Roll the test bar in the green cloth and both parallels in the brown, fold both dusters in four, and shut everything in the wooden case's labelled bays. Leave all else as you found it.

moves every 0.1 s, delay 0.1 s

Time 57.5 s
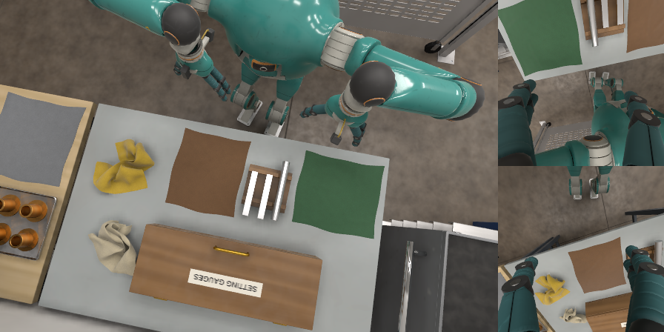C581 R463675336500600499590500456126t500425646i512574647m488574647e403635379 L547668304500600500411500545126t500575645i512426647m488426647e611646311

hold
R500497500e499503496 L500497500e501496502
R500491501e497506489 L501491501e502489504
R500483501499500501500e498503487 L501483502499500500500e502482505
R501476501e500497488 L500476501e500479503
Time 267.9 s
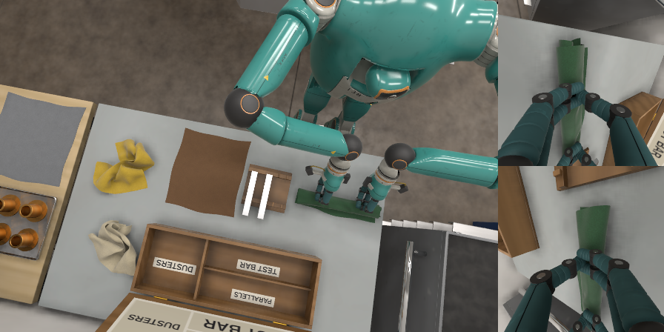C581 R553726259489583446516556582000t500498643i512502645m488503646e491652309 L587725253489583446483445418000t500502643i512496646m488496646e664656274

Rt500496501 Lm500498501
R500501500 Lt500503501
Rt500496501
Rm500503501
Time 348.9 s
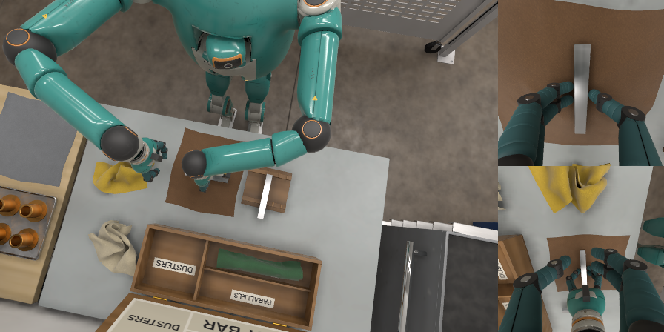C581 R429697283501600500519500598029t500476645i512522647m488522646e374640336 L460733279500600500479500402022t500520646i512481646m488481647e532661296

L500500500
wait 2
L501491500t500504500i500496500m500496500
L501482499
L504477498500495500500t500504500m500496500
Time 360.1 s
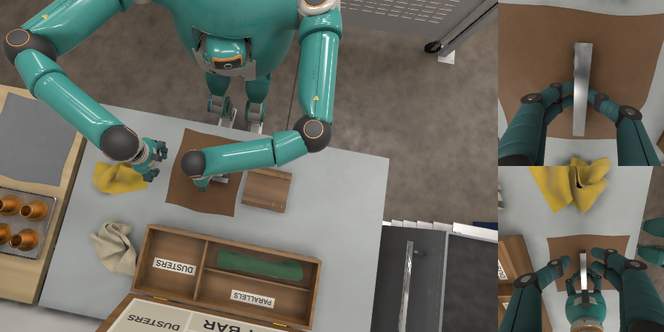C581 R429697283501600500519500598029t500476645i512522647m488522646e374640336 L460729279500600500480500402015t500516645i512484646m488484646e532660296

L500501500
L500502500
L500502500
L500501500
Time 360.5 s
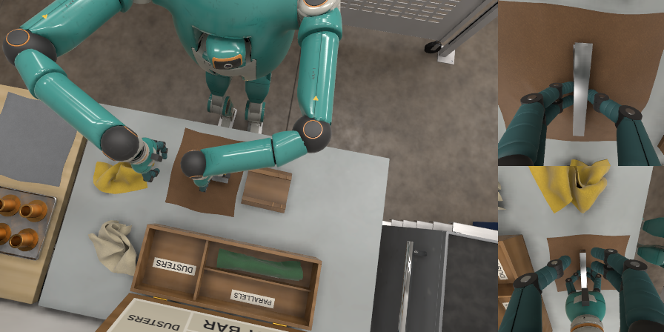C581 R429697283501600500519500598029t500476645i512522647m488522646e374640336 L460730279500600500480500402015t500516645i512484646m488484646e532661296

L500502500
L500503500
L500499500
hold
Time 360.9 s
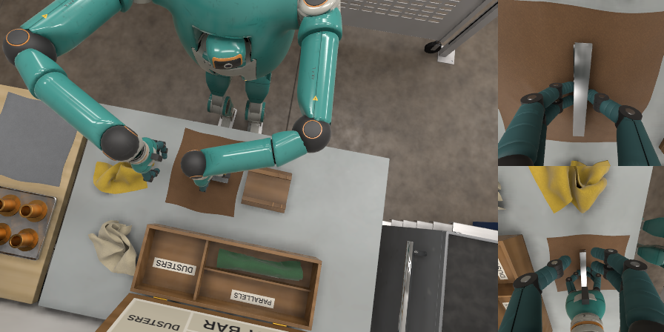C581 R429697284501600500519500598029t500476645i512522647m488522646e374640336 L460731279500600500480500402015t500516645i512484646m488484646e532661296

hold
hold
hold
hold
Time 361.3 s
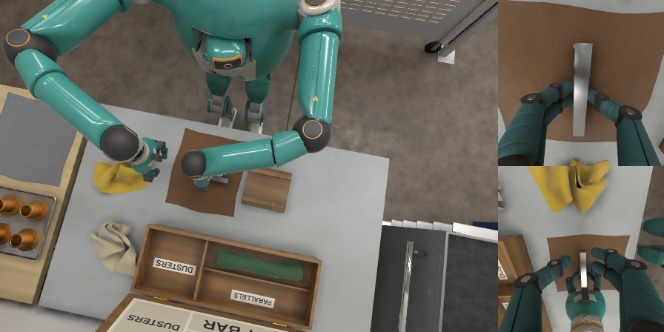C581 R429697283501600500519500598029t500476645i512522647m488522646e374640336 L460731279500600500480500402015t500516645i512484646m488484646e532661296

L500500500t500485494i500512496m500512496
Lt500493497i500506498m500506498
Lt500501500i500499500m500499500
Lt500502500i500498500m500498500
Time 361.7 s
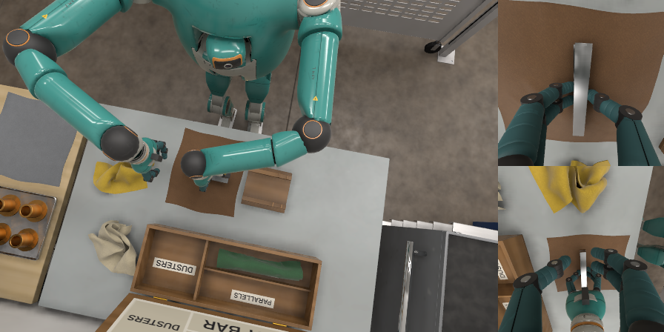C581 R429697283501600500519500598029t500476645i512522647m488522646e374640336 L460731279500600500480500402016t500516645i512484646m488484647e532661296

Lt500503500i500497500m500497500
Lt500503500i500497500m500497500
Lt500503500i500497500m500497500
Li500497500
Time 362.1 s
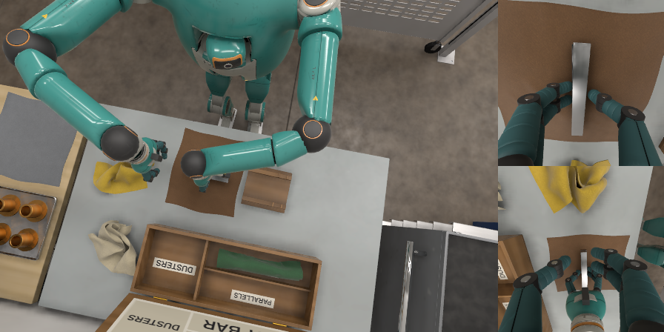C581 R429697284501600500519500598029t500476645i512522647m488522646e374640336 L460731279500600500480500402023t500520645i512480647m488479647e532661296

Lm500499499
Lt500501500i500499499
Li500500499
hold
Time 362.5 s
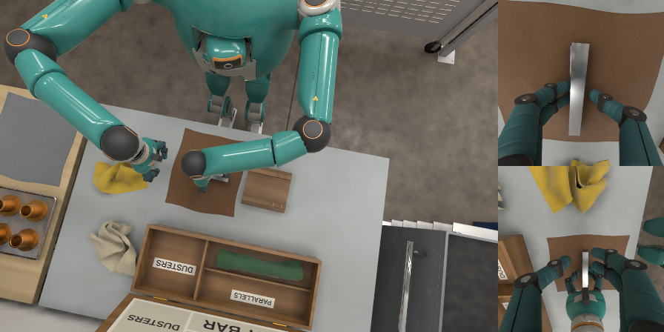C581 R429697284501600500519500598029t500476645i512522647m488522646e374640336 L460731279500600500480500402028t500521645i512477646m488477646e532661296

Li500501500
Lm500502499
hold
Li500502500m500503499
